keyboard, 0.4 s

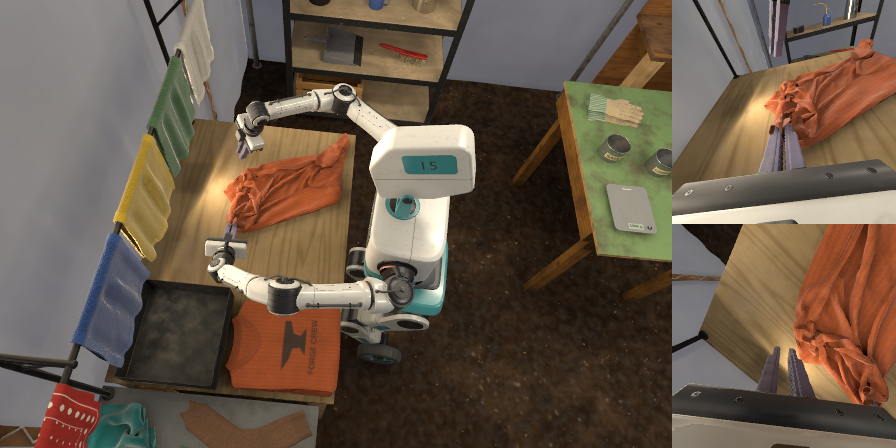R -271 1367 979, -33 94 7, 44 22 -87, 15. L -285 1430 718, -2 50 87, 100 9 -3, 5. Base. Camera 2304, 5 89 45, 100 -6 0

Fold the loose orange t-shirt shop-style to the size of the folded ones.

R> a13 f17 s29 k6 e8 j5 z21 L> z2
